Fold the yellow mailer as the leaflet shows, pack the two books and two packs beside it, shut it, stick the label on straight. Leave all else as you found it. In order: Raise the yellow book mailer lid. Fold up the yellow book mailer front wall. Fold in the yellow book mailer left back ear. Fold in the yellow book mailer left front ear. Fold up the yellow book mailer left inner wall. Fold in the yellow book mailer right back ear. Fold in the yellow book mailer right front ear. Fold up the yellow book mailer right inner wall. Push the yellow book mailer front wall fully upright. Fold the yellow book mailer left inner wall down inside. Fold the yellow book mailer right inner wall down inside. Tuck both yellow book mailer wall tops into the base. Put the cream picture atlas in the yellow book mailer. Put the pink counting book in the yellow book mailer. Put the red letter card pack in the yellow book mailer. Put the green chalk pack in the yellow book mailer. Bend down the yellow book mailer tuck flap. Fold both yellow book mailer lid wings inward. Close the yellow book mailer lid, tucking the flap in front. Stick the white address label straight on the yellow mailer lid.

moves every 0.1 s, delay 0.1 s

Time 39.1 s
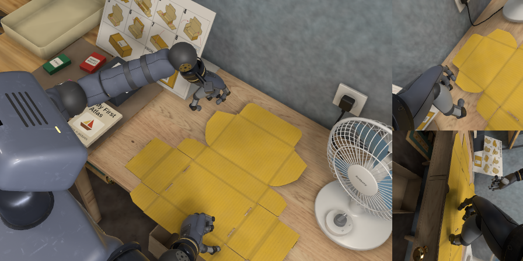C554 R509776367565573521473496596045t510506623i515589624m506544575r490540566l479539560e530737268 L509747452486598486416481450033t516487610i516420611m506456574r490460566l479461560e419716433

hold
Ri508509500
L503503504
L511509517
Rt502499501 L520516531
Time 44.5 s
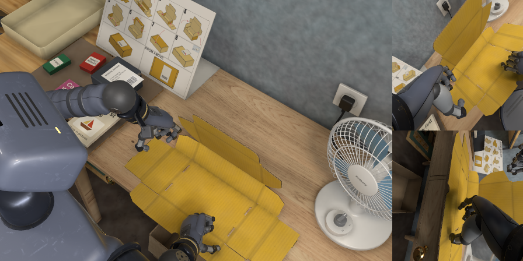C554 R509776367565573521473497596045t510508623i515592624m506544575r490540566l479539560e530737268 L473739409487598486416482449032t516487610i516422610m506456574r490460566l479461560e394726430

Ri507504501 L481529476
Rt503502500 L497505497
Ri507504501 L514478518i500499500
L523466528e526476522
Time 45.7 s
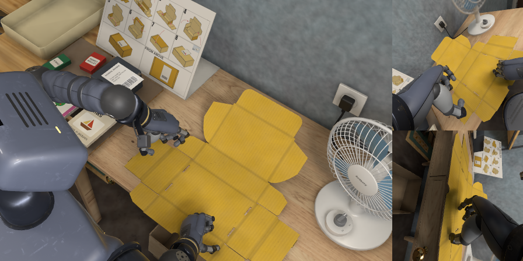C554 R509776367564573522472496596044t511508623i515590624m506544575r490540566l479539560e530737268 L481731400494600494409492459034t515487610i516420611m506456574r490460566l479461560e401712439

L516526461506512491500
L516526460506512491500e512528480
L515524463505512491500e509526480
L509515478503507494500
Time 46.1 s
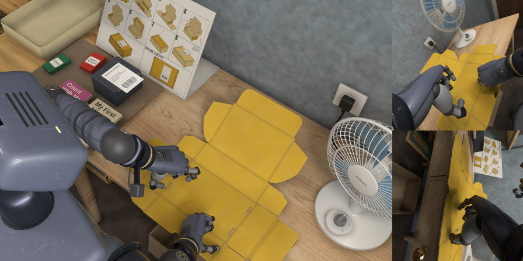C554 R509776367564573522472496596044t511508623i515590624m506544575r490540566l479539560e530737268 L488742383507600504403508477034t515487610i516420611m506456574r490460566l479461560e408723432

L503506494501502498500
hold
Ri506501500
R501510499 L501500502
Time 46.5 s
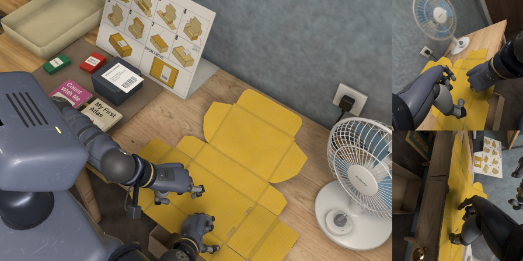C554 R509776367564573522472496596044t511508623i515590624m506544575r490540566l479539560e531737268 L490746377513599506402513484033t515487610i516420611m506456574r490460566l479461560e409727428

R501505499e502495505 L501495502e499494501
R501497499t501500501e502486504 L501487502e499486500
R501487499i506500501e501480503 L500480501e500480500
R499478499t503498500i504499501e501479503 L499476500e501478500
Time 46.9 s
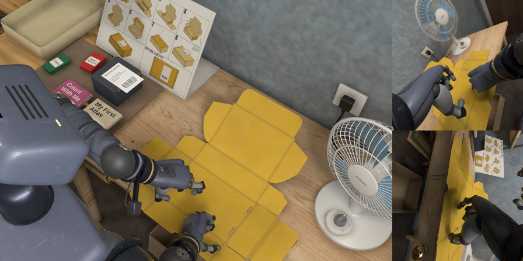C554 R510775367564574519473499596045t511508624i520591624m506544575r490540566l479539560e531734268 L491742377512599506402513484033t515487610i516420611m506456574r490460566l479461560e409724428

R499475500t503497500i496498500e501479502 L500476499e501478501
R500480500t503497500e500479501 L500480499e499479500
R501488500i495499500e499483500 L500488500e497484499
Ri497500500
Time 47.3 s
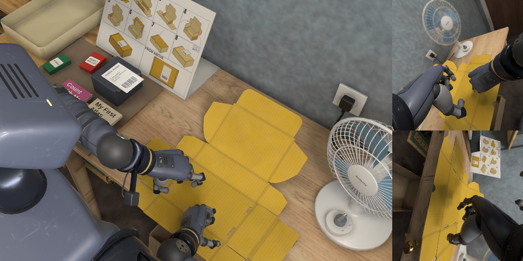C554 R510765367564574519473500596047t515505624i517590624m506544575r490540566l479539560e531725269 L491732377513599506402513484033t515487610i516420611m506456574r490460566l479461560e410714429

hold
hold
R500499500
hold
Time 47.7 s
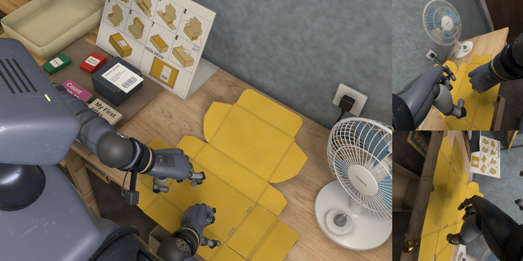C554 R510765367564574518473500596047t515505624i515590624m506544575r490540566l479539560e531723269 L491732377512599506402513484033t515487610i516420611m506456574r490460566l479461560e409712428

R500501500 L502501508499499501500
R500505500 L509503529498497503500
R499509501 L514505547497494504500
R499511501 L515505553496493505500
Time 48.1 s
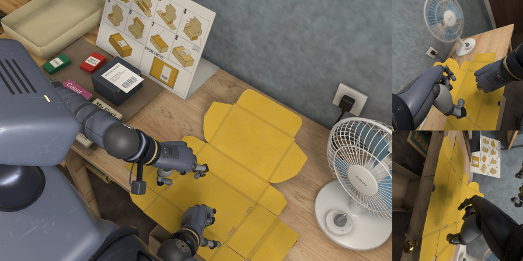C554 R510766367564574518473500596047t515505624i515590624m506544575r490540566l479539560e531723269 L493733386509599504402510480033t515487610i516420611m506456574r490460566l479461560e407711430

R500510500 L515505553496493505500e492484512
R500509499 L515505552497493504500e496485510
R500510500 L516505552497493504500e499487508
R500510500 L516505552497493505500
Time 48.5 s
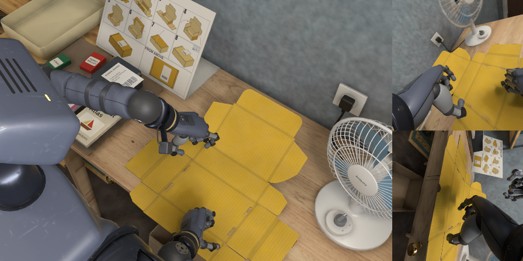C554 R509770367564574518473500596047t515505624i515590624m506544575r490540566l479539560e530724269 L500736409502600499405501470033t515487610i516420611m506456574r490460566l479461560e404704435

R500509500 L515505552497493505500
R500508500500499500500 L515505552497493504500
R500507500 L515505552497493504500
R500506500 L515505552497493504500
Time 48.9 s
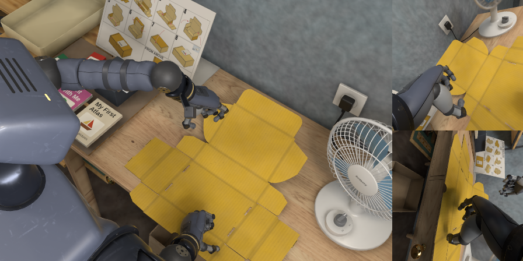C554 R510774367564574519472500596047t515505624i515590624m506544575r490540566l479539560e529724268 L506738432494600493409492460033t515487610i516420611m506456574r490460566l479461560e407700437

R500505500 L515505552497493504500
R500505500 L515506551497493505500
R500505500t498500500 L514511545498494504500
R501506500i501500500 L512521534499496502500
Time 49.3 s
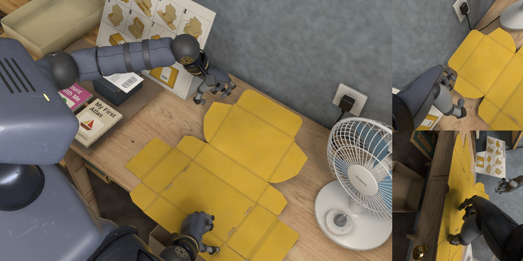C554 R509776367564574519472500596048t513504623i514589624m506544575r490540566l479539560e528725268 L513740454488598487414483451033t515487610i516420611m506456574r490460566l479461560e417695437

R502508500 L510529523500498501500
R502508499t501501500i503501500 L508532513500499501500
R502509499 L504529505
Rt503502499i504501500 L499520498e497506498
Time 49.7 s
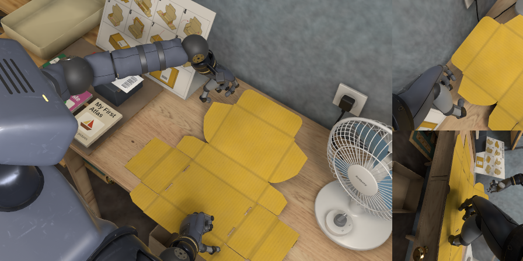C554 R509776367565574520472499596048t510503623i512589624m506544575r490540566l479539560e528725268 L516752463486598485416480449033t515487610i516420611m506456574r490460566l479461560e426696434

Rt505502500i505501501 L495510493
Ri506501501 L493504491
Rt507502500 L493500490
Rt507503500i506501501 L491493489
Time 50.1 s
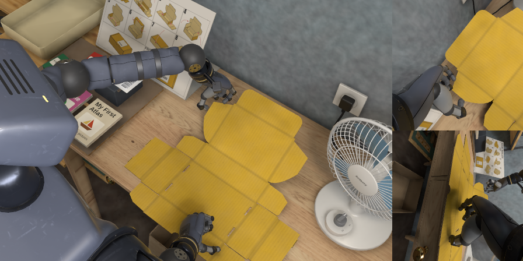C554 R509776367565573520472498596048t509504623i513589623m506544575r490540566l479539560e527725268 L514756459486598486416481449034t515487610i516420611m506456574r490460566l479461560e423698434

Ri506501501 L491486488
Rt507503500i506501501 L490483488
Ri507501501 L490484488
L490486487
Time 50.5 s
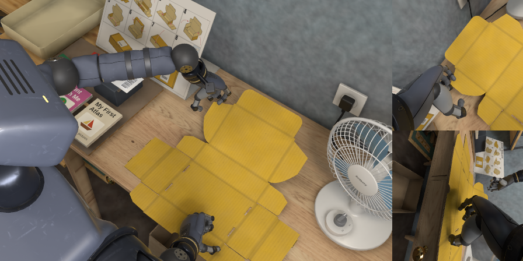C554 R509776367565573521472498596047t510505623i514589623m506544575r490540566l479539560e528725268 L509750453487598486416481449034t515487610i516420611m506456574r490460566l479461560e417698436

L489486487
L488487486
L488488485
Ri507501501 L488490485
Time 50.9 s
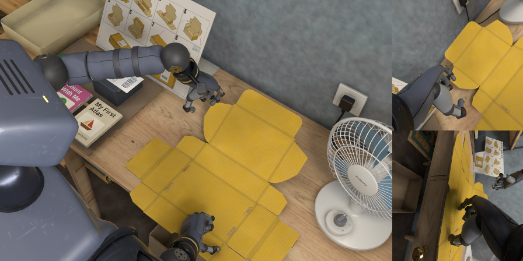C554 R509776367565573521472498596046t511505623i514589624m506544575r490540566l479539560e528725268 L504743447487598486416481449034t515487610i516420611m506456574r490460566l479461560e410698438

Ri507501502 L488492484e487497504
Rt506502501 L487492484
Rt505501501 L487492484
L487494483
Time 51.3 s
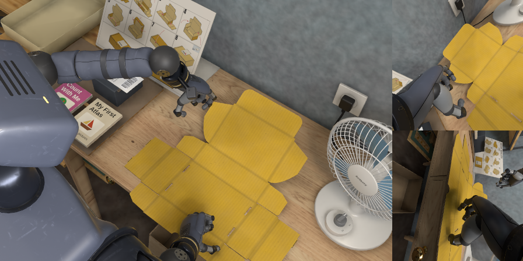C554 R509776368565573521472497596046t511505623i515588625m506544575r490540566l479539560e528725268 L497739439487598486416481449034t515487610i516420611m506456574r490460566l479461560e404697439

L489497486
Rt504501500i507503500 L495499493
hold
Rt503501500i507503500 L501501502
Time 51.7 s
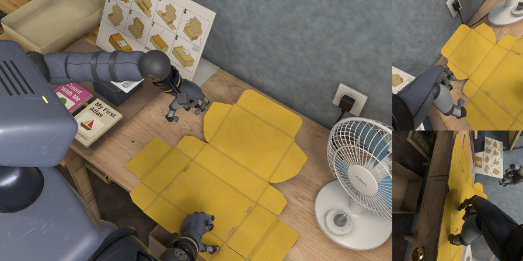C554 R509776368565573521472497596046t511505623i515588624m506544575r490540566l479539560e528725268 L493737434487598486416481449034t515487610i516420611m506456574r490460566l479461560e400697439

Ri507503500
Rt502501500 L501503504498499498500t500503506i500493510
Ri507503501 L503508511493497494500t500507512i500491513
Rt501500501i507503501 L503513517489495490500t501507512i500494510
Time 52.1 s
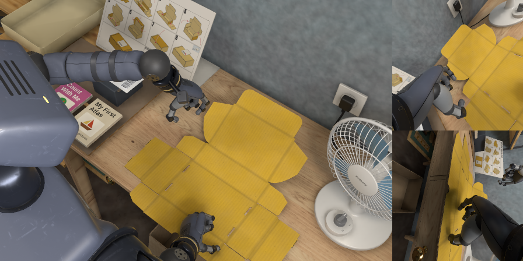C554 R509776367565573521472498596046t511506623i515589624m506544575r490540566l479539560e528725268 L494738435489598483416482449038t516489614i515414618m506456574r490460566l479461560e400698439

L503514520487493488500t500504507
L502515521487493488500
Rt501500500i507504501 L503515520488493488500t499501500
L503515519488493489500
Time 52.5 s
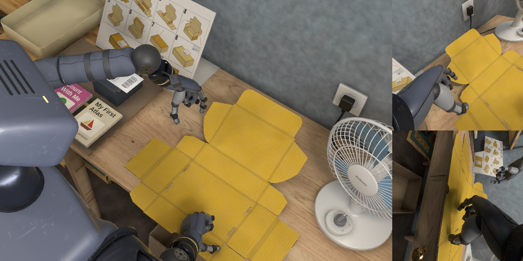C554 R509776368565573521472497596046t510505624i515588624m506544575r490540566l479539560e528725268 L495744442508593465419486444045t516494624i515411624m506456574r490460566l479461560e393702437

Rt501500500 L503515519488494489500
L503515519487494488500t500501500
Ri507505500 L503515519487493488500
L503516519488493489500
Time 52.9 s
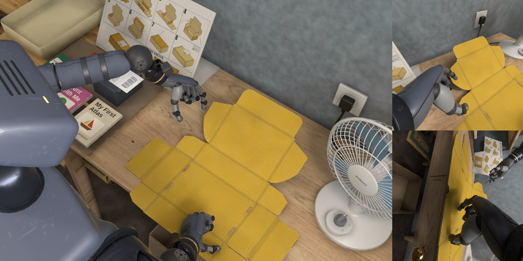C554 R509776368565573521472497596046t510505624i515588624m506544575r490540566l479539560e528725268 L497749450528582449422488439047t515496623i515411624m506456574r490460566l479461560e389707434

Rt501499500 L504516519488493489500
L504519518489494489500
L505526517491495491500
Ri507505501 L508530513493496494500
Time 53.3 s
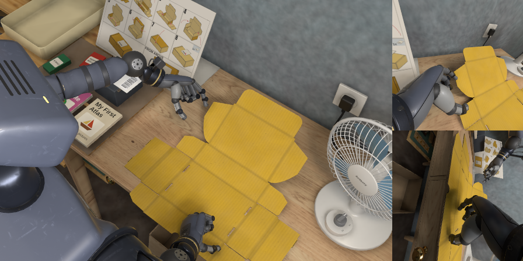C554 R509776367565573521472497596046t510505623i515589624m506544575r490540566l479539560e528725268 L499756457545566440426490433047t515496623i515411624m506456574r490460566l479461560e391713429

L511527506
L513520499
L515510493
Rt501499499i508506500 L513500490e503499500
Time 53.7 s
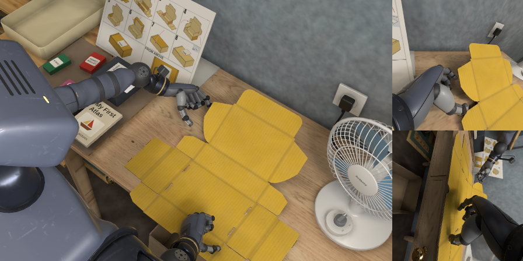C554 R509776368564573521472497596046t510505623i515588624m506544575r490540566l479539560e528725268 L504766458549561438427489432047t515496623i515411624m506456574r490460566l479461560e401718425

L506489489e491496503
L498482490e482496505
L494478490e478495505
Rt501499501i507506501 L492477490e477494505
